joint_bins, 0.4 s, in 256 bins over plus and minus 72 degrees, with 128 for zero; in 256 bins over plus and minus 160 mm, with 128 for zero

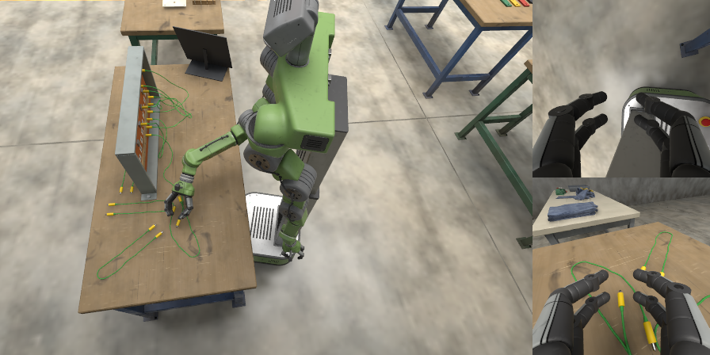R joints -38 -5 38 49 72 -53 32, 431 273 916, 14 87 -47, 99 -15 0, 34, tips 18 -25 146, 18 25 147, -18 25 146, -18 -25 147. L joints -17 -48 31 19 0 -22 -153, -146 275 571, -27 11 -96, 96 1 -27, 40, tips 18 28 147, 18 -28 147, -18 -28 147, -18 28 147. Torso joints 815. Base. Camera 79 709 2112, -1 -50 -87, -99 -12 8

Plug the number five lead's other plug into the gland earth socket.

128 136 117 122 135 133 115 39 128 134 127 128 121 127 128 121 127 128 135 127 128 128 128 128 128 128 128 82 128 128 128 128 128 128 128 128 128 128 128 128 128 128 128 128
